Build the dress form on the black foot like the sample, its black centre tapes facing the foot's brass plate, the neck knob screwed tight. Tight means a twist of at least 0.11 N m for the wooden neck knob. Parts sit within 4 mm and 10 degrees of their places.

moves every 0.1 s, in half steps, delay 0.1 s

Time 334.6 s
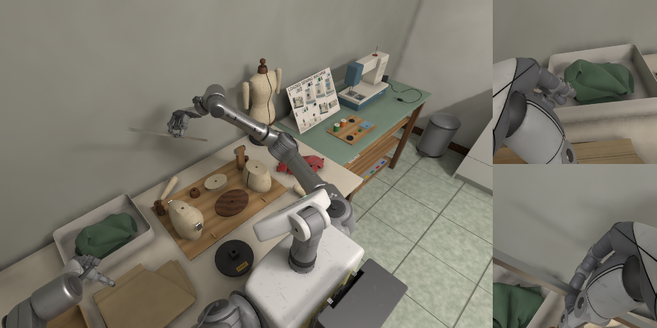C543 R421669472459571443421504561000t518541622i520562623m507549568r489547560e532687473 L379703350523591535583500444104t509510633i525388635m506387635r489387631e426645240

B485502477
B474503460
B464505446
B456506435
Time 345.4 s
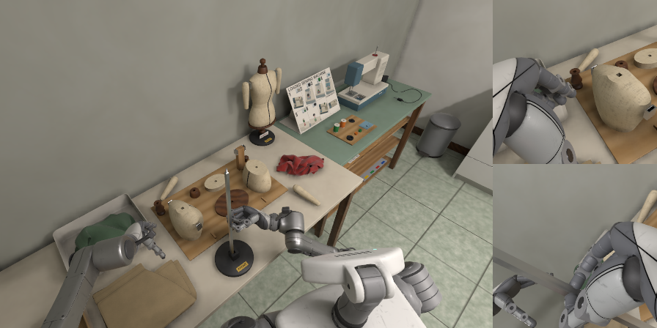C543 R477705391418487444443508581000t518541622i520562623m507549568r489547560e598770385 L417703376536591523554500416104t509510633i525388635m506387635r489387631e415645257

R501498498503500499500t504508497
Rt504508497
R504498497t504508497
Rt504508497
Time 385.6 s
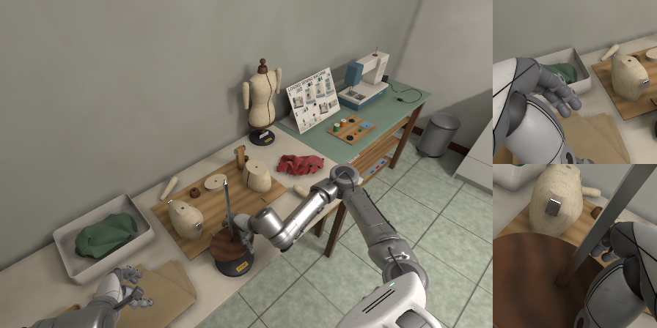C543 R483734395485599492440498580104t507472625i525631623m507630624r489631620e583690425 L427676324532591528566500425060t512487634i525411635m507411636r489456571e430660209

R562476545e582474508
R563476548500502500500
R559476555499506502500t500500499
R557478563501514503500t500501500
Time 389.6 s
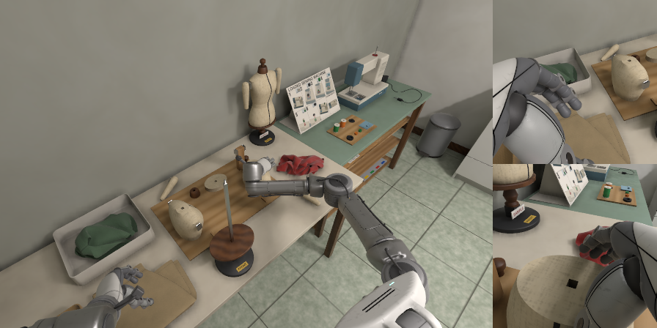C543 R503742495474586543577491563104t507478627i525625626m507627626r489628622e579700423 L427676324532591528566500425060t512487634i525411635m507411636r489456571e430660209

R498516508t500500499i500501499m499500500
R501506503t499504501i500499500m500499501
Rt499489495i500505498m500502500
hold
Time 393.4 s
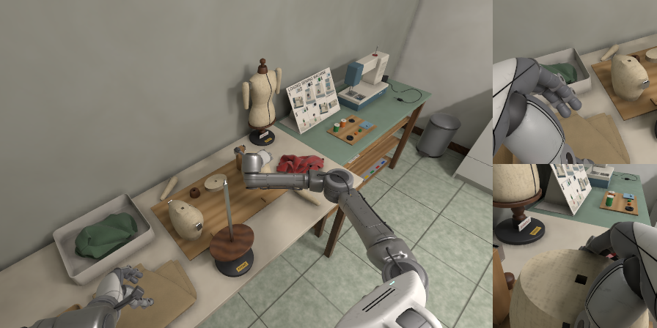C543 R501728495472586542575491566104t508486631i525607635m507610635r488608631e579693424 L427676324532591528566500425060t512487634i525411635m507411636r489456571e430660208

R490408447500466500500
R491408442500462500500
R491408442499462502500
R492408443497462501500
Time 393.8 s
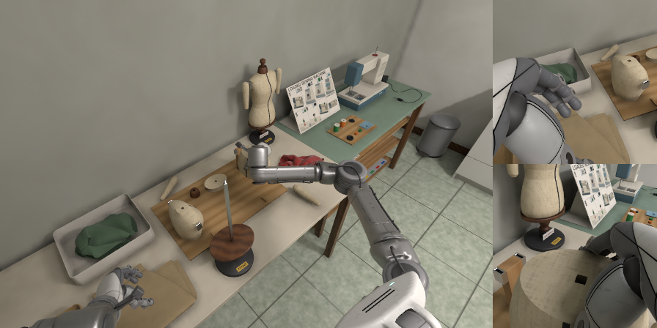C543 R499710485464586536558491581104t508486631i525607635m507610635r488608631e588684426 L427676324532591528566500425060t512487634i525411635m507411636r489456571e430661209

R492408443498464499500e526454498
R491408442500462500500e527454497
R489408441500462500500e523454495
R491408442499462502500
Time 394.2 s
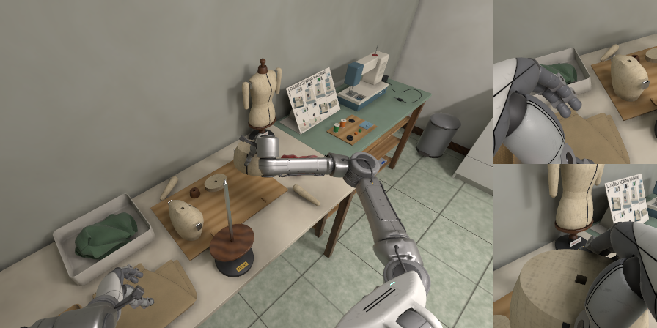C543 R496692473456586525535491593104t508486631i525607635m507610635r488608631e595675425 L427676324532591528566500425060t512487634i525411635m507411636r489456571e430660209

R490408444497464501500
R490410444498464499500
R490408444500464500500
R491408442499462502500
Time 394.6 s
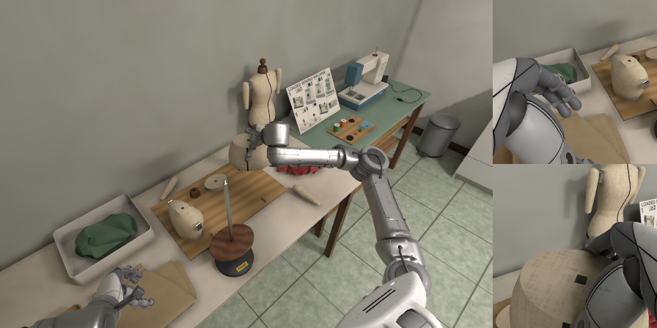C543 R493674461452587512509492599104t508486631i525607635m507610635r488608631e599667424 L427676324532591528566500425060t512487634i525411635m507411636r489456571e430660209

R491408442499462502500e499460490
R491408442500462500500e492458489
R490408444500464500500e486460488
R488410443500464500500e480462487
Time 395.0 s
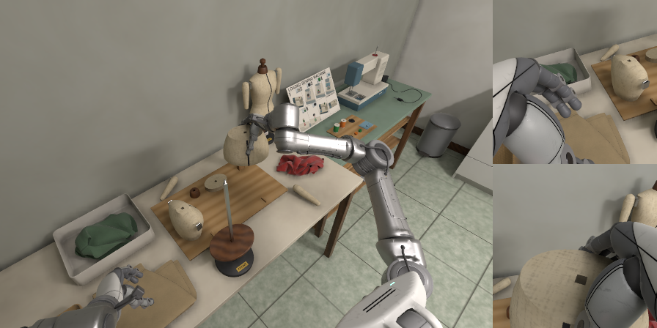C543 R490655448450587498483492598104t508486631i525607635m507610635r488608631e599659422 L427676324532591528566500425060t512487634i525411635m507411636r489456571e430660209

R488410443499464502500
R488410443499464502500
R488412439500464500500
R487422431500468500500
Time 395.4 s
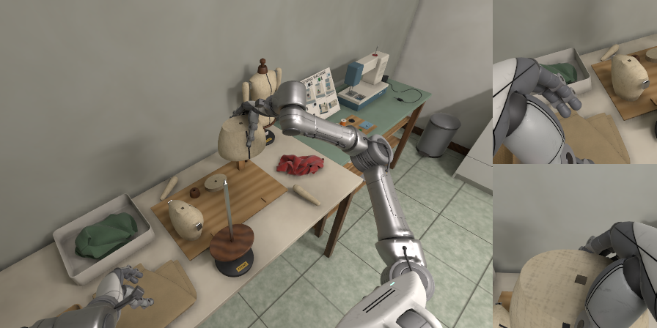C543 R487637436452586485458492590104t508486631i525607635m507610635r488608631e594651419 L427676324532591528566500425060t512487634i525411635m507411636r489456571e430660209

R484434421499474502500
R481458410499482502500
R480476400502488501500
R481494398500494500500e479484488
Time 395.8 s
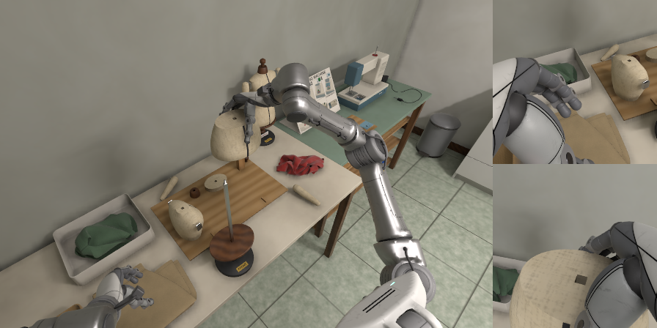C543 R483624420456586476441492581104t508486631i525607635m507610635r488608631e587644415 L427676324532591528566500425060t512487634i525411635m507411636r489456571e430660209

R481502401e479484488
R485506412e478488490
R487506424e476490489
R491504442
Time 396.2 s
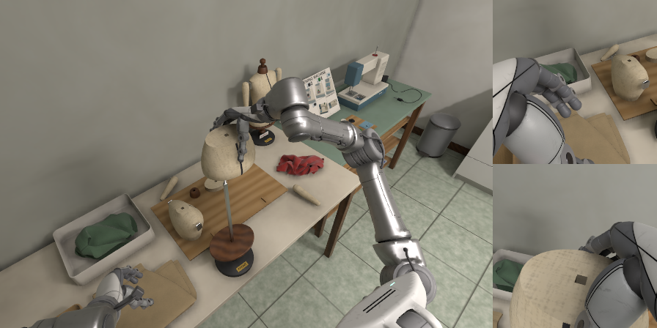C543 R479624400456586475439492579104t508486631i525607635m507610635r488608631e583640413 L427676324532591528566500425060t512487634i525411635m507411636r489456571e430660209

R494502458
R499500477
hold
R504498500
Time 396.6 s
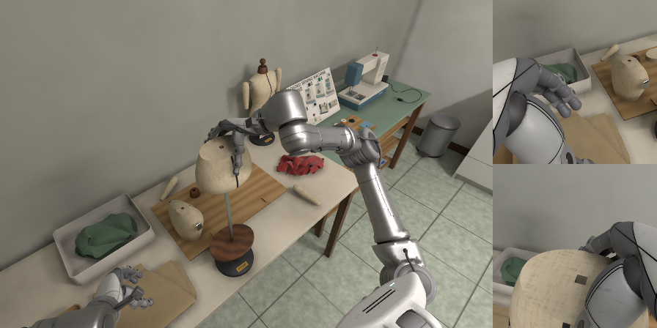C543 R476625390456586475439492579104t508486631i525607635m507610635r488608631e580639411 L427676324532591528566500425060t512487634i525411635m507411636r489456571e430660209

hold
hold
R501508503
R502518505497498501500
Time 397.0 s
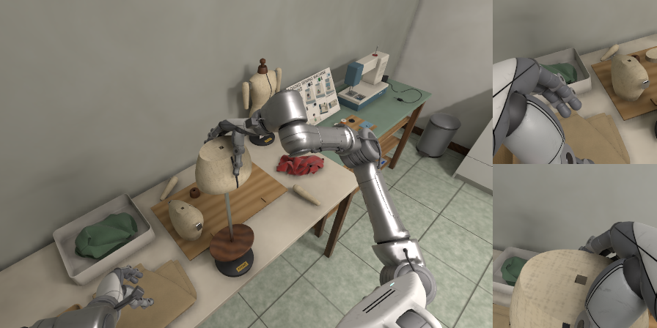C543 R476626390456586475439492579104t508486631i525607635m507610635r488608631e580639411 L427676324532591528566500425060t512487634i525411635m507411636r489456571e430660209

R502524505
R504524502
R504524500
R504522500
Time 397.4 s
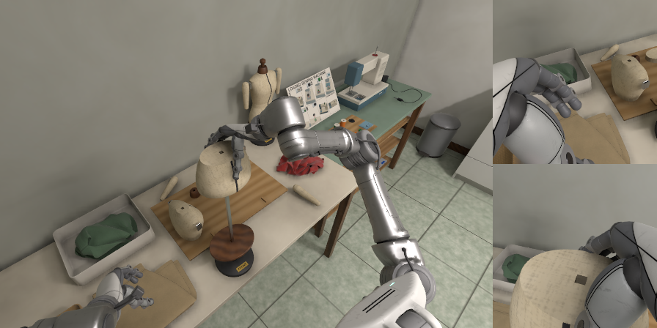C543 R476631391456586473439493579104t508486631i525607635m507610635r488608631e581642413 L427676324532591528566500425060t512487634i525411635m507411636r489456571e430660209

R503524499
R503528499
R504546500
R506564501
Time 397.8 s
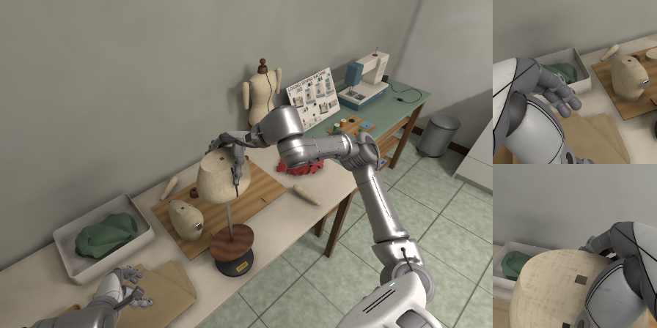C543 R476637391456586473439493579104t508486631i525607635m507610635r488608631e582645415 L427676324532591528566500425060t512487634i525411635m507411636r489456571e430660209

R506582501
R504588500
R503594499e516550520
R503594499
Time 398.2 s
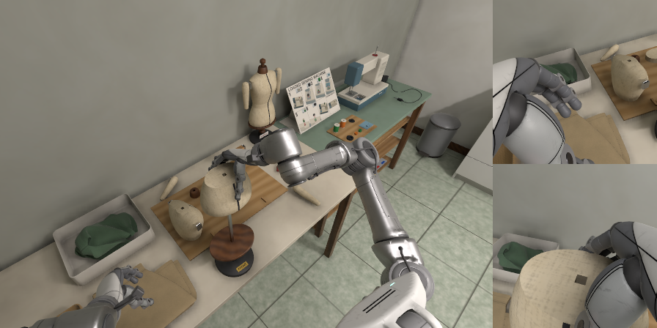C543 R476655391456586473439493579104t508486631i525607635m507610635r488608631e585654419 L427676324532591528566500425060t512487634i525411635m507411636r489456571e430660209

R505594498
R505596498
R504594500
R503594499
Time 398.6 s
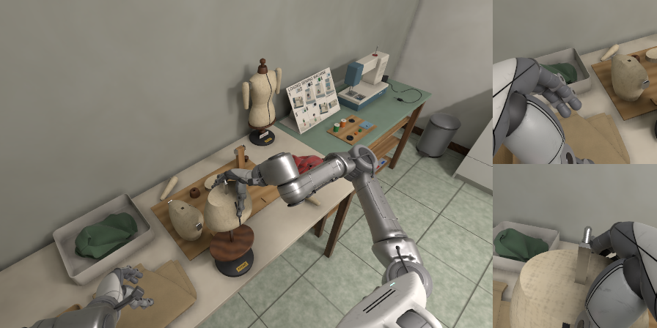C543 R476675391456586474439493579104t508486631i525607635m507609635r488608631e588665423 L427676324532591528566500425060t512487634i525411635m507411636r489456571e430660209

R503594499
R503594499e507560508
R504592500e508560507
R504588500e505558503
